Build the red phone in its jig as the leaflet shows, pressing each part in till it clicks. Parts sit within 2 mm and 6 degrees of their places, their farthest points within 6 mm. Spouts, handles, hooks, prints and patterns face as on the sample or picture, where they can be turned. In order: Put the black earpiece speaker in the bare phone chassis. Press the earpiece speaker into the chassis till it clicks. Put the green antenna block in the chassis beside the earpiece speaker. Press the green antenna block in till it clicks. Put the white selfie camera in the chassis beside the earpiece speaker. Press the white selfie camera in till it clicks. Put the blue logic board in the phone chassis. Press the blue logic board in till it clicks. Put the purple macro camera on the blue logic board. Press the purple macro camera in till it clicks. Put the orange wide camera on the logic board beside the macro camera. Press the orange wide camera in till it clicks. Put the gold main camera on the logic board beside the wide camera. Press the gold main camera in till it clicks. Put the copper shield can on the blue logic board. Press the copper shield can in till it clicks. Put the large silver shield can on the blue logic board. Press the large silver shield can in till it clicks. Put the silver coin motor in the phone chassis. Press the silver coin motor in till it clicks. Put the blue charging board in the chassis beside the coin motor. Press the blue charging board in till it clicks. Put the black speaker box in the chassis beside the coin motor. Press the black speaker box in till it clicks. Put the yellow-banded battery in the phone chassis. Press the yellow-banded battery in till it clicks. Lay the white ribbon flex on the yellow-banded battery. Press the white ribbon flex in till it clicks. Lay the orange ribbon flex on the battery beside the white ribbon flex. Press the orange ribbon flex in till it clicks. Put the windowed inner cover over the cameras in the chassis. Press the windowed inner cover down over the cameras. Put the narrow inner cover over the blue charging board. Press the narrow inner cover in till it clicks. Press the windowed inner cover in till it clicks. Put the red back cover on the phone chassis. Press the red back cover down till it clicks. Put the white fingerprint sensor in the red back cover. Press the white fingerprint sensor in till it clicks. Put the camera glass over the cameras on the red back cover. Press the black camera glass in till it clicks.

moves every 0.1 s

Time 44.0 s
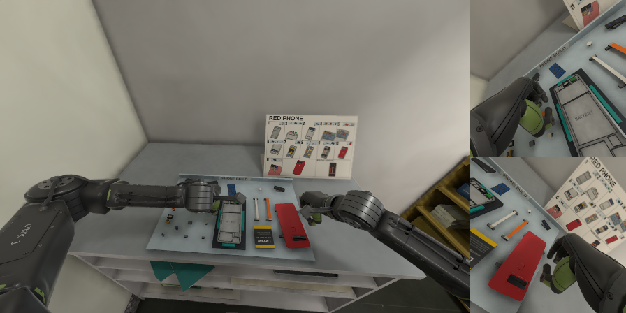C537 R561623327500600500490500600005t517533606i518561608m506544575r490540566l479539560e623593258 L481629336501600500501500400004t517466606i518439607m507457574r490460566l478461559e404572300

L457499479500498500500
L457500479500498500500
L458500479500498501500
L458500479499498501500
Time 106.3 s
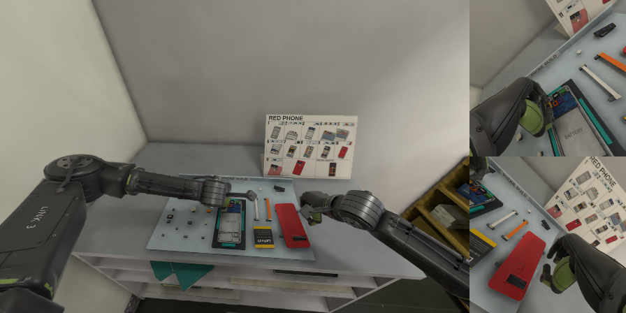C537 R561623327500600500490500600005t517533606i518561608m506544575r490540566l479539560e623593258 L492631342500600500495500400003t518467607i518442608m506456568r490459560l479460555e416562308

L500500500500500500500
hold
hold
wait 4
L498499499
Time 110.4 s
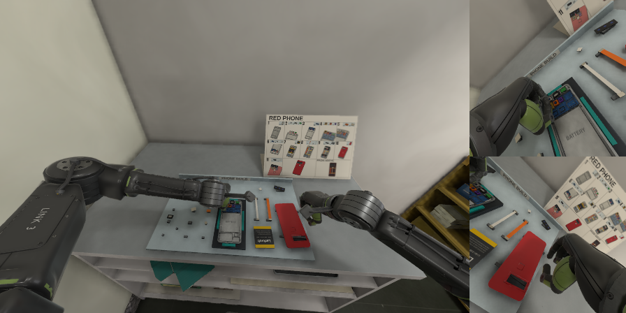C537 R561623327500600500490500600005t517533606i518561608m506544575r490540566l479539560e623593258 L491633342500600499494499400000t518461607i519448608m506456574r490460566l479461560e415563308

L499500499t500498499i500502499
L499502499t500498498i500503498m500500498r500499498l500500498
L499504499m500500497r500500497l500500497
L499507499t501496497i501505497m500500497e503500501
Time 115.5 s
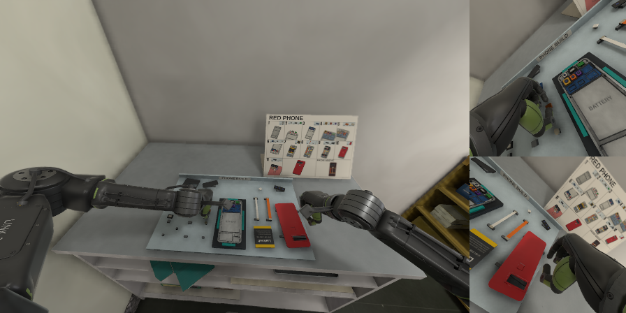C537 R561622327500600500490500600005t517533606i518561608m506544575r490540566l479539560e623593258 L475637338500600499496499400005t518468607i518439608m507456574r490460566l478461560e401564300

hold
hold
Lt500495500i500505500
hold
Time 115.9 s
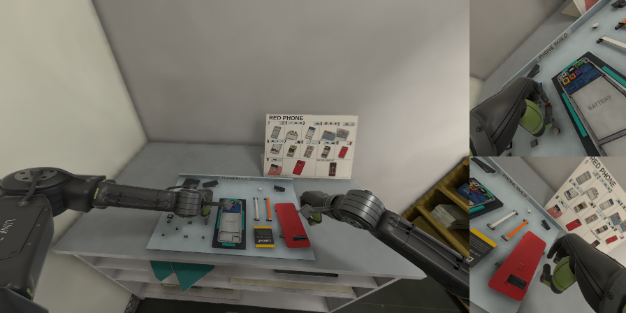C537 R561622327500600500490500600005t517533606i518561608m506544575r490540566l479539560e623593258 L475637338500600499496499400002t518465607i518441608m507456574r490460566l478461560e401564300

hold
Li501505500
Lt500502499i500501499
Lt500501498i500502498m500500498r500500498l501500498
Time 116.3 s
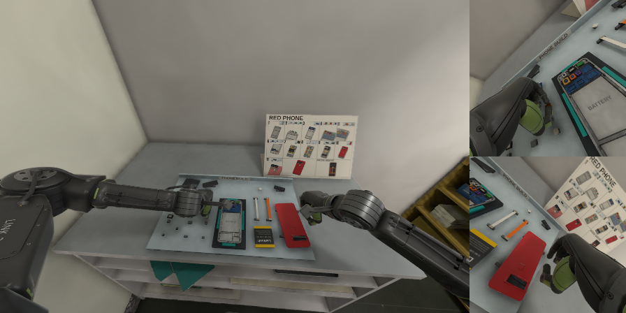C537 R561622327500600500490500600005t517533606i518561608m506544575r490540566l479539560e623593258 L475637338500600499496499400000t517465607i519444608m507456574r490460566l478461560e401564300

Lt500499498i500503498m500500497r500500497
Lm500500497l501500497
Lm500500497r500500497
Lm500500497r500499498l500500498
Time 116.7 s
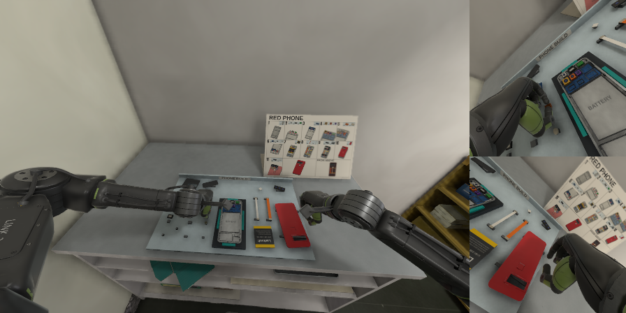C537 R561622327500600500490500600005t517533606i518561608m506544575r490540566l479539560e623593258 L475637338500600499496499400000t517465606i519444607m507456570r490460562l479460556e401564300

Lr500499498
Ll500499499
L499497499
L499496499
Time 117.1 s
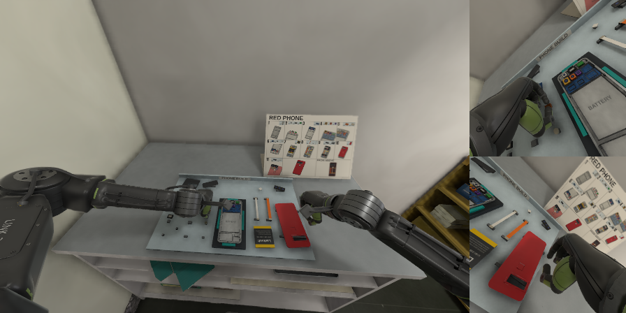C537 R561622327500600500490500600005t517533606i518561608m506544575r490540566l479539560e623593258 L475636338500600499496499400000t517465606i519444607m507456568r490459561l479460555e401564300

L500493500
L500492499
L504491499
L509490499
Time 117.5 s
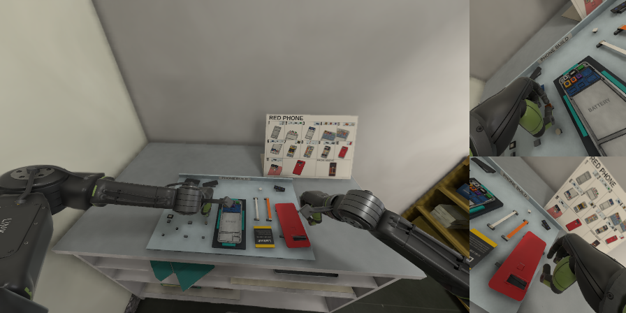C537 R561622327500600500490500600005t517533606i518561608m506544575r490540566l479539560e623593258 L476633338500600499496499400000t517465606i519444607m507456568r490459561l479460555e401562300

L517491499e514494510
L525493498e522496514
L533495498e531500517
L538496498500499500500e537502518
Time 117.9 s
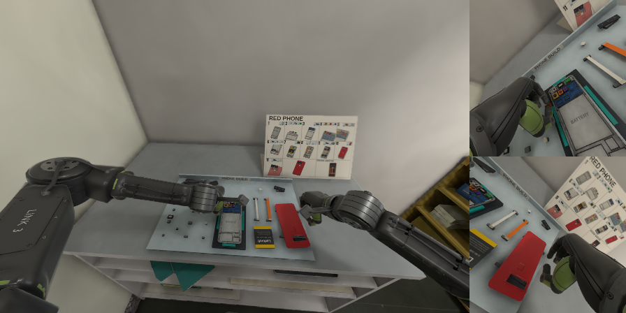C537 R561623327500600500490500600005t517533606i518561608m506544575r490540566l479539560e623593258 L488631338500600499496499400000t517465606i519444607m507456568r490459561l479460555e410562306

L537497498
L533499497
L525501497
L517501499
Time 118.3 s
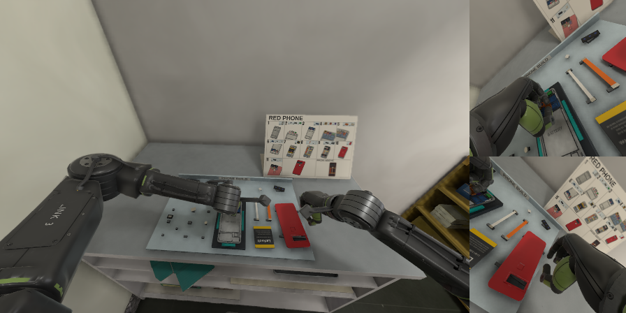C537 R561623327500600500490500600005t517533606i518561608m506544575r490540566l479539560e623593258 L501631337500600499497499400000t517465606i519444607m507456568r490459561l479460555e424563311

L509501500
L503501499
L500500499
hold
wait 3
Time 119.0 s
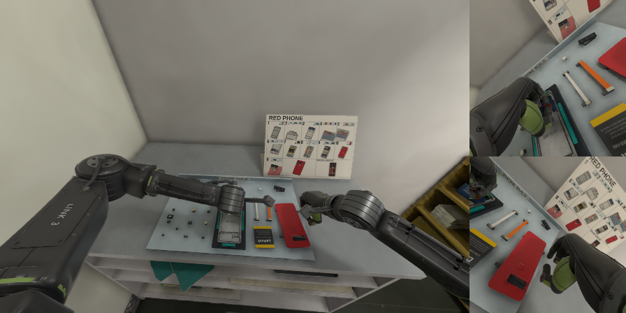C537 R561623327500600500490500600005t517533606i518561608m506544575r490540566l479539560e623593258 L503632338500600499497499400000t517465606i519444607m507456568r490459561l479460555e427564312

L499501499500499500500
L498503499501498500500
L498504500
L498504500
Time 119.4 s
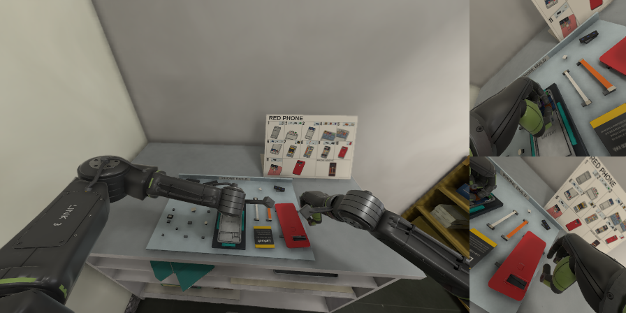C537 R561623327500600500490500600005t517533606i518561608m506544575r490540566l479539560e623593258 L503633338500600500499500400000t517465606i519444607m507456568r490459561l479460555e427565312

L499502499
L499501499
hold
Li500502499
